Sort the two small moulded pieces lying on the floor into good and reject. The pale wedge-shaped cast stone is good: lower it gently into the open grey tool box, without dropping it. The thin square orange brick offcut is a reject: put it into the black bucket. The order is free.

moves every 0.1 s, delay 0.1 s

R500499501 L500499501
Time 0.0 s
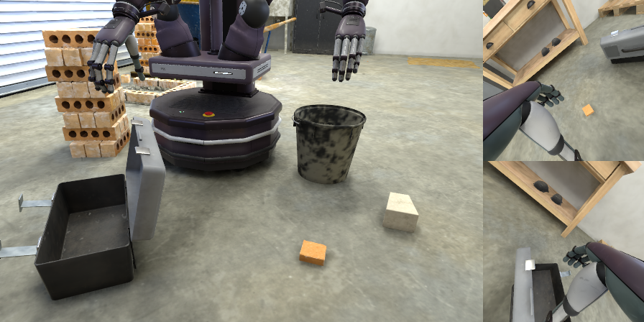C526 R428548454500600500468500405114t515476637i521609641m504609641r487610636l472611618e456455560 L569547486500600500532500595114t515524637i521391641m504391641r487390636l472389618e546431567

R500502501 L500502501
R500509501e500510499 L500509500e501510499
R500518500e500519499 L500518500e500519499
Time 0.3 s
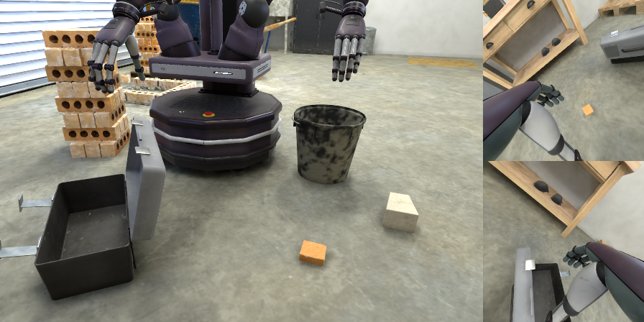C526 R428548454500600500468500405114t515476637i521609641m504609641r487610636l472611618e456456559 L570547486500600500532500595114t515524637i521391641m504391641r487390636l472389618e546432566

R499526501e500526499 L499525500e500526499
R499527500e500527499 L499526501e500527499
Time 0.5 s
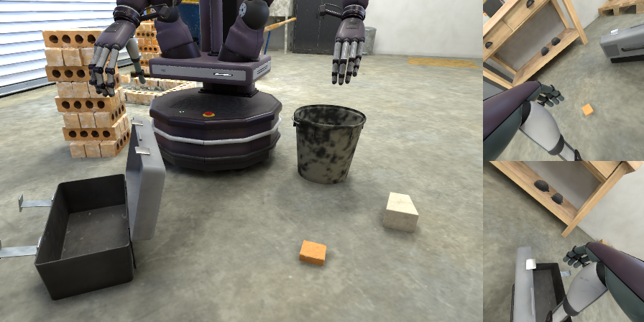C526 R428552454500600500468500405114t515476637i521609641m504609641r487610636l472611618e456460559 L570551486500600500532500595114t515524637i521391641m504391641r487390636l472389618e546436566

R499524501e500526500 L500523501e500526500
R500516501e500520501 L500517501e499521502
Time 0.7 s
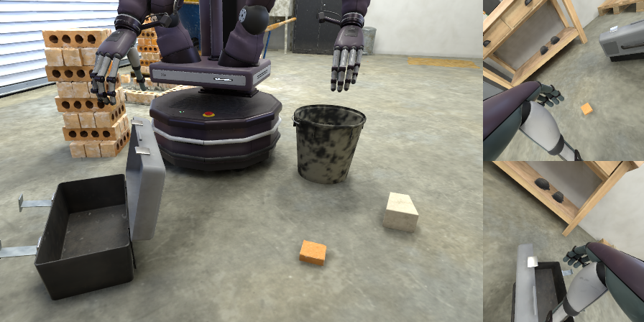C526 R428557454500600500468500405114t515476637i521609641m504609641r487610636l472611618e456465559 L569556486500600500532500595114t515524637i521391641m504391641r487390636l472389618e546441566

R500507501
hold
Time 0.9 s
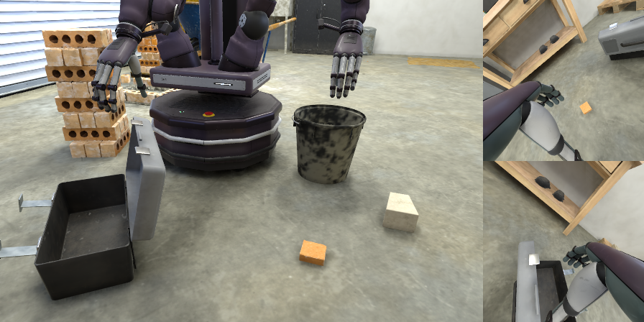C526 R428560454500600500468500405114t515476637i521609641m504609641r487610636l472611618e456468560 L569559486500600500532500595114t515524637i521391641m504391641r487390636l472389618e546444567

hold
hold
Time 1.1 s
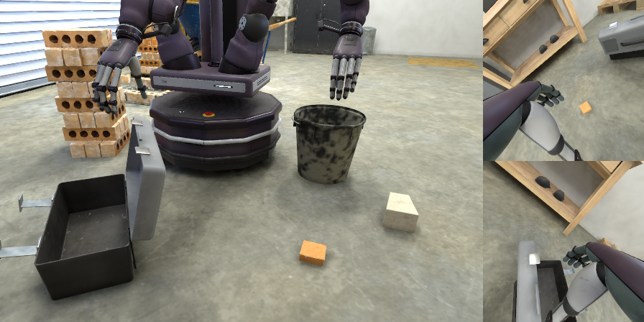C526 R428560454500600500468500405114t515476637i521609641m504609641r487610636l472611618e456468560 L569559486500600500532500595114t515524637i521391641m504391641r487390636l472389618e546444567

hold
hold
L497508494t500491502i500511500m500511500r500511500l501507503
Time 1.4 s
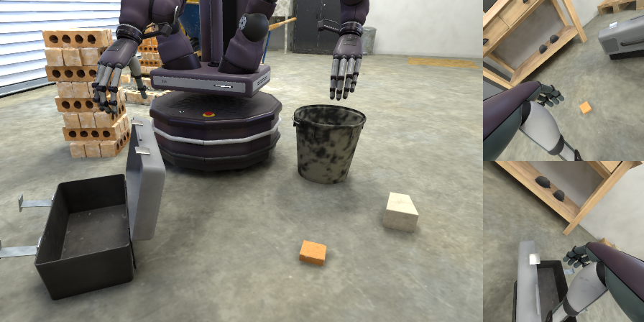C526 R428561454500600500468500405114t515476637i521609641m504609641r487610636l472611618e456468560 L569559486500600500532500595114t515524637i521391641m504391641r487390636l472389618e546444567

L494519486t500496501i500502500m500501500r500506500l501505502
L491532475t500485505i500509501m500506500r500507500l500506501
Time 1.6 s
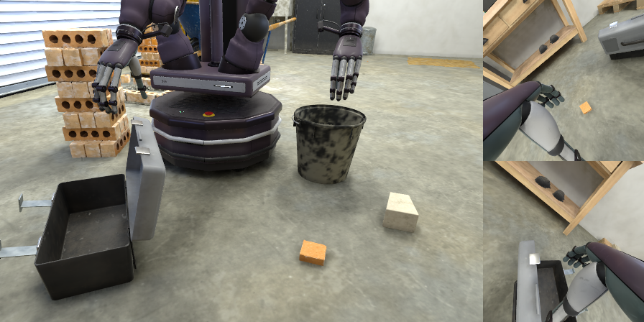C526 R428561454500600500468500405114t515476637i521609641m504609641r487610636l472611618e456468560 L569562484500600500532500595106t515518639i521397641m504397641r487398636l473395621e547445564

L488541468500501500500t500496501i500501500m500501500r500503500l500504500
L487547464t500486502i500507500m500505500
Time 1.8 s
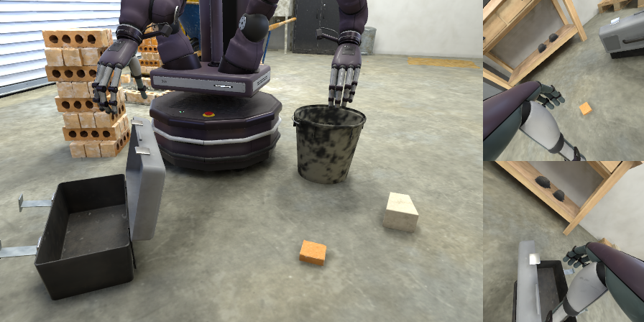C526 R428561454500600500468500405114t515476637i521609641m504609641r487610636l472611618e456468560 L567569479500600501532499595098t515513641i521400641m504398641r488400636l473398621e549448557

L486549463499501500500t500478502i500511500m500506500
L486549463t500505498i500501500m500503500
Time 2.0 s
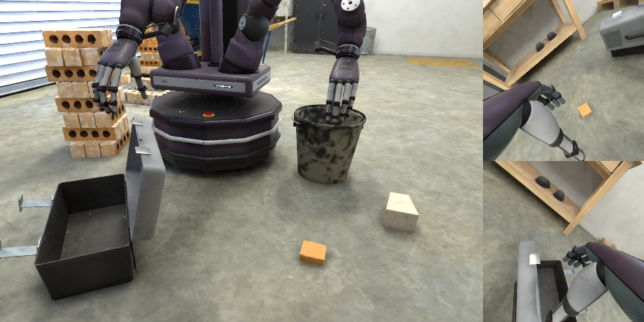C526 R428561454500600500468500405114t515476637i521609641m504609641r487610636l472611618e456468560 L565578472500600501533499594082t515500643i521405641m504401641r488400636l473399621e552454549

L486549463499501500500t500507499i500501500m500503500
L487549463t500515497i500495499m500499500
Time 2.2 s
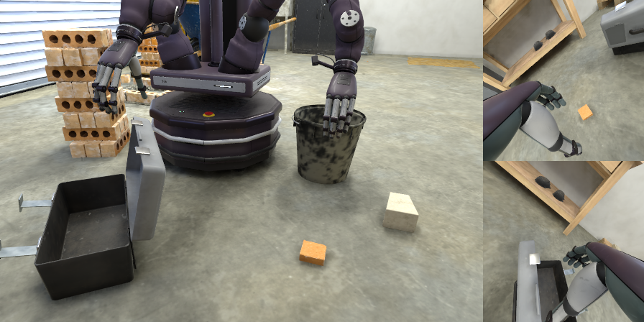C526 R428561454500600500468500405114t515476637i521609641m504609641r487610636l472611618e456468560 L562587466499600501533499594090t515508642i521405641m504403641r488400636l473399621e554461541

L487550463499501499500t500506498
L487550464
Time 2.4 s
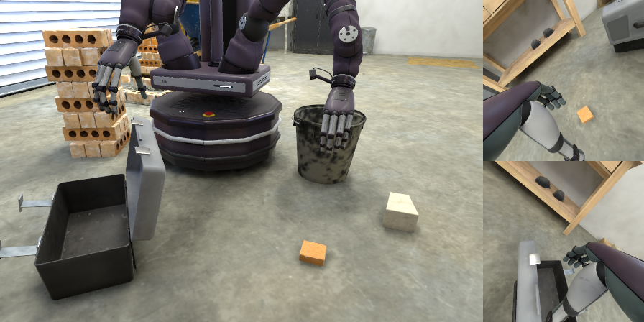C526 R428561454500600500468500405114t515476637i521609641m504609641r487610636l472611618e456468560 L560595459500600501534499594095t515513640i521403641m504402641r488400636l473399621e556468534

L486550465499501500500i500499500
L487550465499501500500
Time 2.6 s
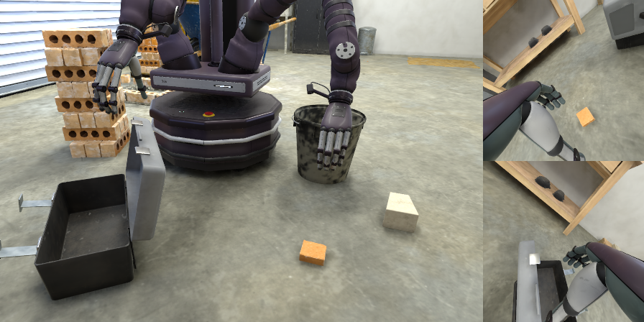C526 R428561454500600500468500405114t515476637i521609641m504609641r487610636l472611618e456468560 L558604453500600501534499594097t515514640i521402640m504402641r488400636l473399621e556476527

L488551465
L488552466499501499500
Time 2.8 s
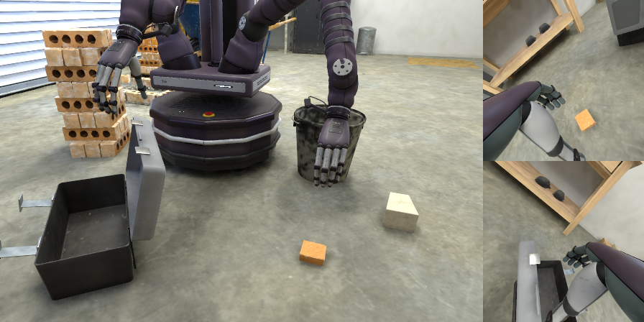C526 R428561454500600500468500405114t515476637i521609641m504609641r487610636l472611618e456468560 L556614447499600501535499594097t515514640i521402640m504402641r488400636l473399621e556485521

L489553467
L489554469498501500500
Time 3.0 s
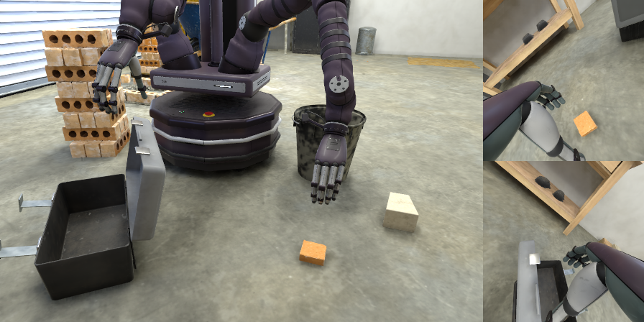C526 R428561454500600500468500405114t515476637i521609641m504609641r487610636l472611618e456468560 L554623441500600501535499593097t515514640i521402640m504402641r488400636l473399621e554495516

L490554473498501500500
L493551479
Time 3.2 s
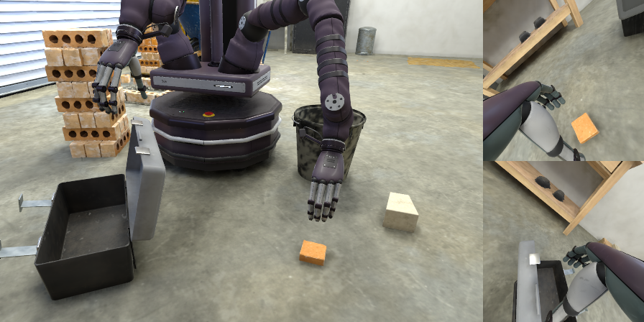C526 R428561454500600500468500405114t515476637i521609641m504609641r487610636l472611618e456468560 L552633436499600501536500593097t515514640i521402640m504402641r488400636l473399621e553505512

L495545485499501499500
L498536490
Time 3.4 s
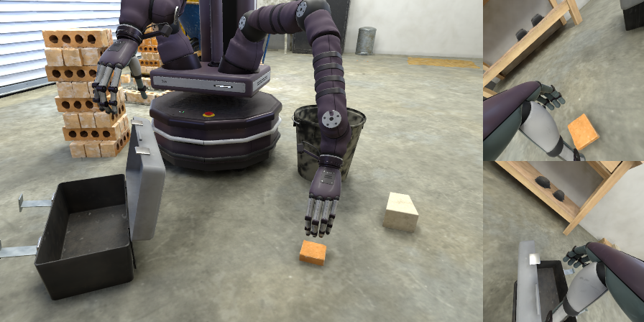C526 R428561454500600500468500405114t515476637i521609641m504609641r487610636l472611618e456468560 L551641433500600501537500593097t515514640i521402640m504402641r488400636l473399621e551514509

L499527495
L500515498499500500500
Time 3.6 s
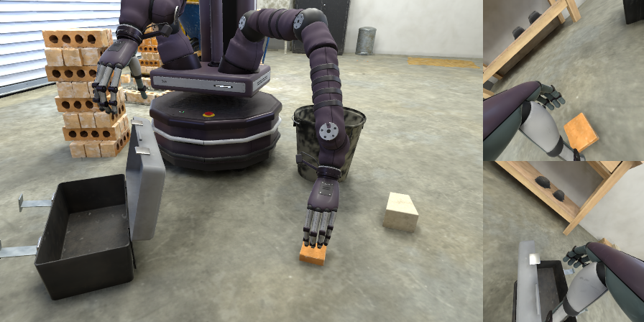C526 R428561454500600500468500405114t515476637i521609641m504609641r487610636l472611618e456468560 L551647431500600500537500593097t515514640i521402640m504402641r488400636l473399621e550520508

hold
hold
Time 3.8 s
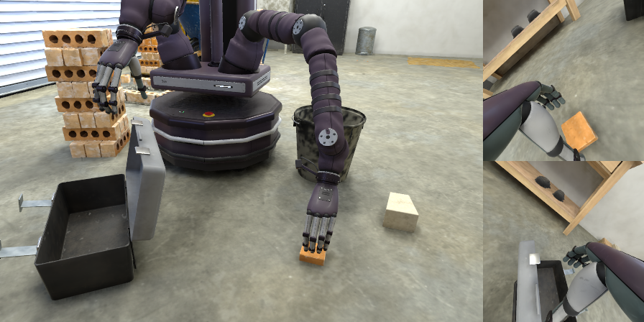C526 R428561454500600500468500405114t515476637i521609641m504609641r487610636l472611618e456468560 L550649431500600500537500593097t515514640i521402640m504402641r488400636l473399621e550522508

hold
hold
hold
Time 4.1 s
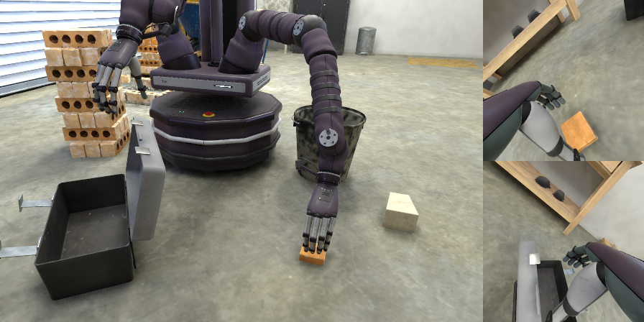C526 R428561454500600500468500405114t515476637i521609641m504609641r487610636l472611618e456468560 L551649431500600500537500593097t515514640i521402640m504402641r488400636l473399621e550522508

L500498500
L500497500
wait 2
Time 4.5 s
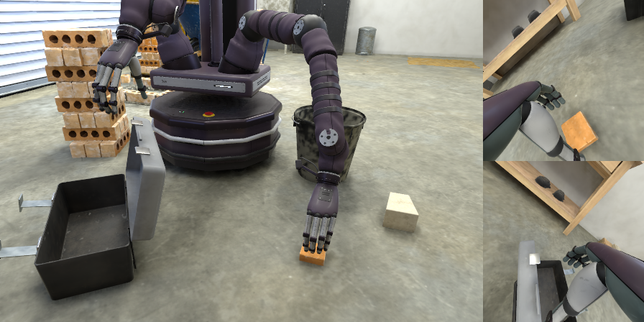C526 R428561454500600500468500405114t515476637i521609641m504609641r487610636l472611618e456468560 L551649431500600500537500593097t515514640i521402640m504402641r488400636l473399621e550522508

hold
L500506501
L500514501
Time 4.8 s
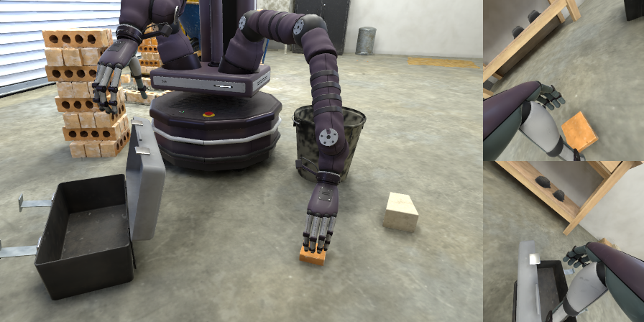C526 R428561454500600500468500405114t515476637i521609641m504609641r487610636l472611618e456468560 L551648431500600500537500593097t515514640i521402640m504402641r488400636l473399621e550522508

L500523501
L500526501
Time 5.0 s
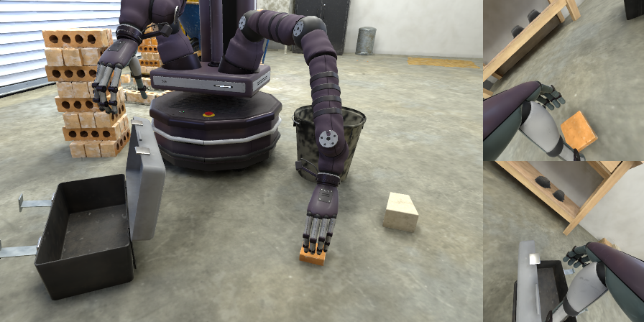C526 R428561454500600500468500405114t515476637i521609641m504609641r487610636l472611618e456468560 L551651431500600500537500593097t515514640i521402640m504402641r488400636l473399621e550524508

L500524501
L500519501
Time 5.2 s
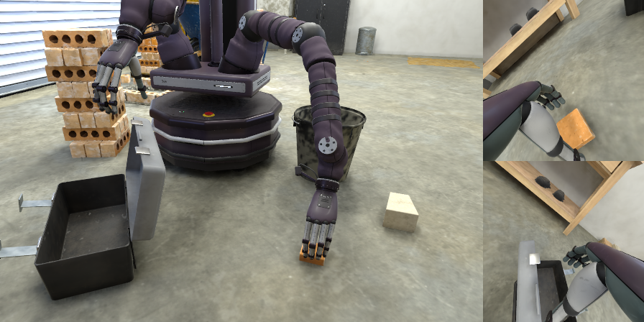C526 R428561454500600500468500405114t515476637i521609641m504609641r487610636l472611618e456468560 L551655431500600500537500593097t515514640i521402640m504402641r488400636l473399621e550529508

L500511500
hold
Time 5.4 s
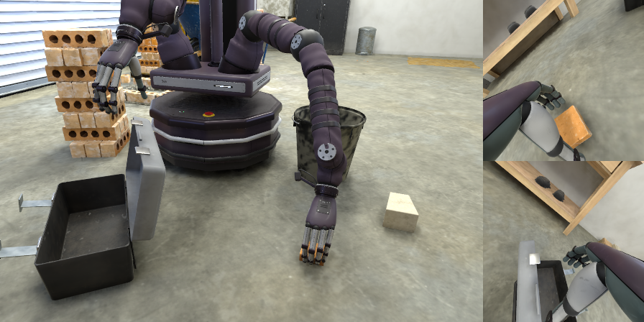C526 R428561454500600500468500405114t515476637i521609641m504609641r487610636l472611618e456468560 L551660432500600500537500593097t515514640i521402640m504402641r488400636l473399621e549534509

hold
hold
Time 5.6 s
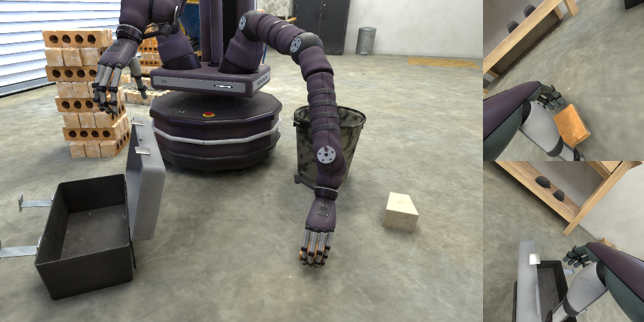C526 R428561454500600500468500405114t515476637i521609641m504609641r487610636l472611618e456468560 L551661432500600500537500593097t515514640i521402640m504402641r488400636l473399621e549534509

Lt500494500i500506500m500506500r500506500l500506500
Lt500488500i500512500m500512500r500512500l500512500
Lt500489500i500512500m500512500r500512500l500511500
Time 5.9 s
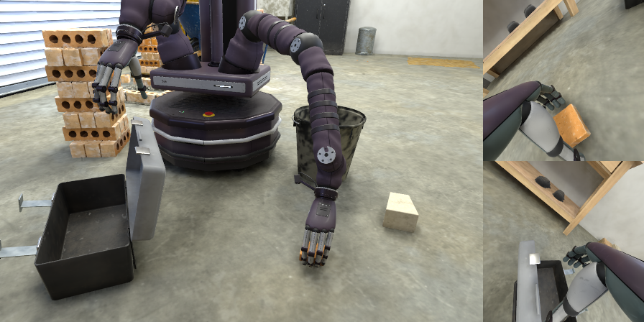C526 R428561454500600500468500405114t515476637i521609641m504609641r487610636l472611618e456468560 L551661432500600500537500593089t515510640i521406641m504406641r488405636l473403621e549534509

Lt500490500i500512500m500512500r500512500l500511500
Lt500488500i500512500m500512500r500512500l500512500
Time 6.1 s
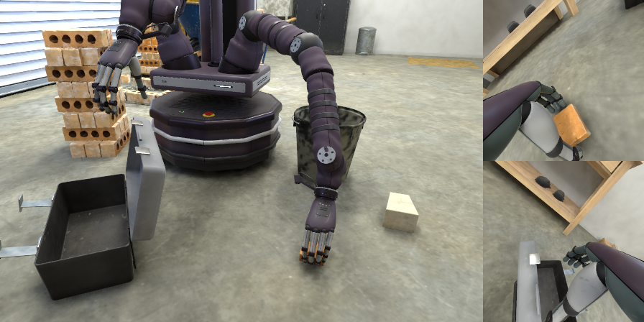C526 R428561454500600500468500405114t515476637i521609641m504609641r487610636l472611618e456468560 L551661432500600500537500593073t515502640i521414641m504414641r488413636l473411621e549534509

Lt500496500i500501500m500501500r500506500l500505500
Lt501488500i500504499m500500499l500501500
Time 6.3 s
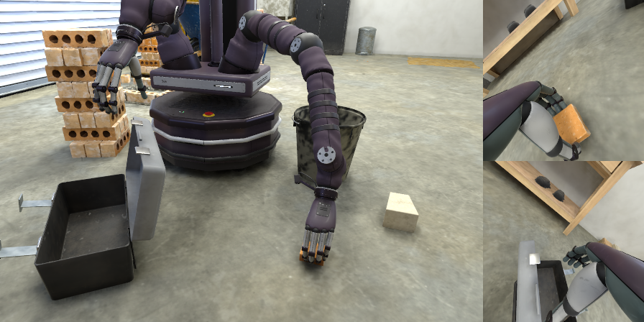C526 R428561454500600500468500405114t515476637i521609641m504609641r487610636l472611618e456468560 L551661431500600500537500593063t515498640i521420641m504420641r488421636l473420621e549534509

Lt501476498i499510498m500503498r500503499
Lt501471497i499514498m500506499
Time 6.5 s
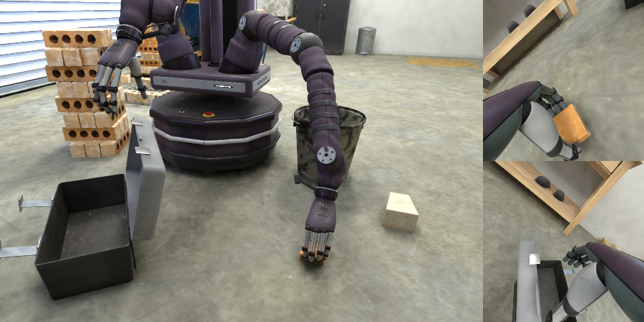C526 R428561454500600500468500405114t515476637i521609641m504609641r487610636l472611618e456468560 L551661432500600500537500593063t515497640i521419640m504419640r487420636l473419621e549534509

Li499515498m500506499
Lt500471496i500518497m500510498l500503500
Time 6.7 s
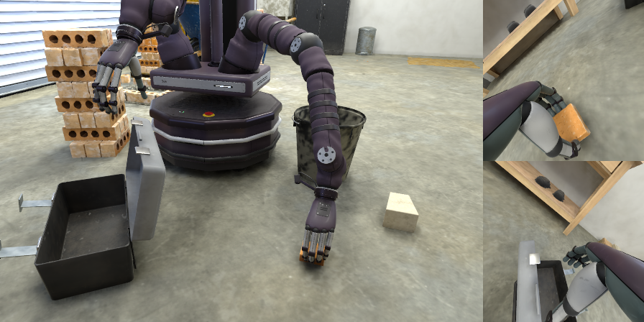C526 R428561454500600500468500405114t515476637i521609641m504609641r487610636l472611618e456468560 L551661432500600500537500593061t516495640i521418640m504419640r487420636l473419621e549534509

hold
Lr501505499
hold
L500498500
L500494500
L500490500e497492498
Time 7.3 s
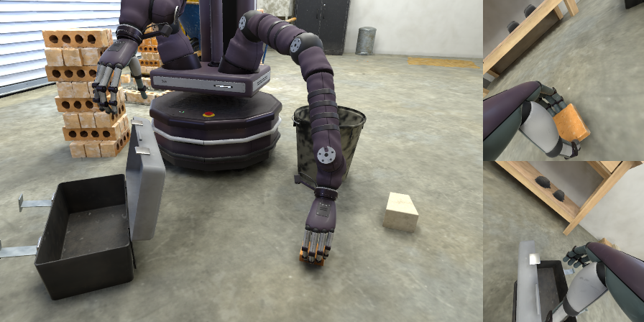C526 R428561454500600500468500405114t515476637i521609641m504609641r487610636l472611618e456468560 L551661432500600500537500593061t516495640i521419640m504419640r488420636l473422621e549534509

L500483500
L500479500
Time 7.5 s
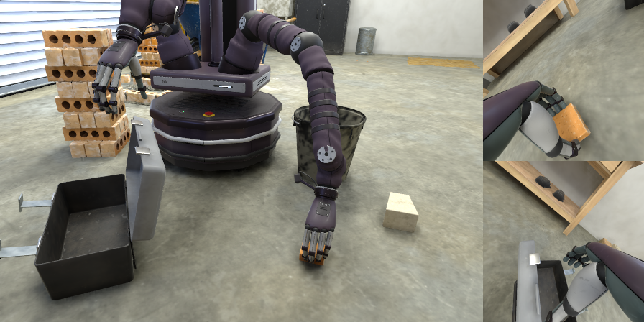C526 R428561454500600500468500405114t515476637i521609641m504609641r487610636l472611618e456467560 L551659432500600500537500593061t516495640i521419640m504419640r488420636l473422621e549532508

L501482500
hold
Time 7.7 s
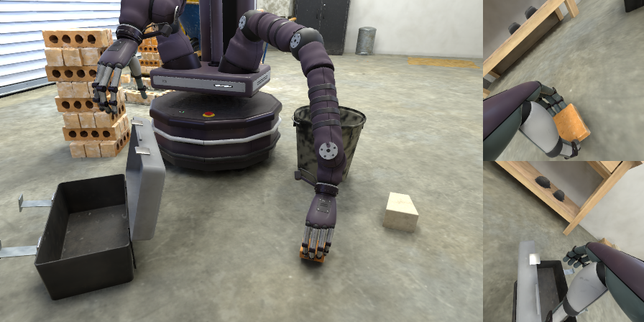C526 R428561454500600500468500405114t515476637i521609641m504609641r487610636l472611618e456467560 L551657432500600500537500593061t516495640i521419640m504419640r488420636l473422621e549530508

hold
hold
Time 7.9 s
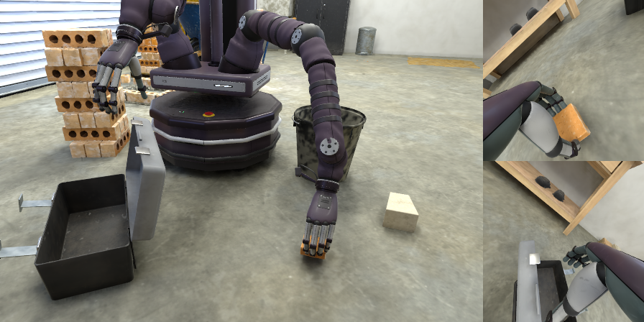C526 R428561454500600500468500405114t515476637i521609641m504609641r487610636l472611618e456467560 L551655431500600500537500593061t516495640i521419640m504419640r488420636l473422621e549528508

L500490501501498500500
L501481502501496499500t499471496
